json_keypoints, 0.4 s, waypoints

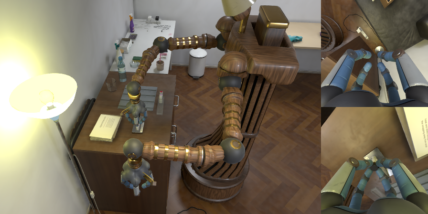R 621 279 931, 0 -1 -100, 19 -98 1, 20, tips 0 -20 179, 19 0 179, 0 19 179, -20 -1 179. L 502 780 1018, 0 0 -100, -17 99 0, 33, tips 0 26 179, 26 0 179, 0 -26 178, -27 0 179. Base. Camera 311 1361 2062, 10 -74 -67, -99 -14 0
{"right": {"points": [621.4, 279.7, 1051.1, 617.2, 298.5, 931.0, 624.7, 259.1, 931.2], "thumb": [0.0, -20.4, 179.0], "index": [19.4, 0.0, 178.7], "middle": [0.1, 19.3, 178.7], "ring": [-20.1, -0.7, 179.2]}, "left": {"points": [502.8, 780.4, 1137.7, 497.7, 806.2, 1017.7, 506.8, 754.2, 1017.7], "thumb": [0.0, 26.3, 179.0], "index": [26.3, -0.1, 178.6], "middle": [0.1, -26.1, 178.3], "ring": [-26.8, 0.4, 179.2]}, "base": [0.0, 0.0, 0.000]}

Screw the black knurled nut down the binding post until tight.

{"right": {"points": [621.5, 279.6, 1051.1, 608.2, 298.1, 931.0, 633.8, 259.6, 931.2], "thumb": [0.0, -24.0, 178.3], "index": [22.6, 0.1, 178.2], "middle": [0.1, 22.0, 178.6], "ring": [-24.0, -0.7, 178.3]}, "left": {"points": [502.6, 780.3, 1138.1, 497.9, 805.9, 1018.0, 506.4, 754.3, 1018.1], "thumb": [0.0, 25.2, 178.1], "index": [26.0, -1.0, 178.6], "middle": [0.0, -26.2, 178.3], "ring": [-26.7, 0.4, 179.2]}, "base": [-0.1, 0.0, 0.000]}
